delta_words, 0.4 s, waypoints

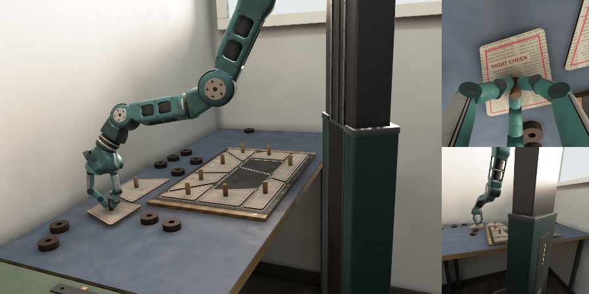R -335 431 1048, -1 100 0, 96 1 28, 8, tips 0 -12 152, 11 6 152, -11 7 152. Base. Camera 1287, -2 27 96, 100 6 0

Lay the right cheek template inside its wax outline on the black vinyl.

R right 22 up 64 away 35 ccw 1 close 8t500514492i482490488m518490488 B500500500
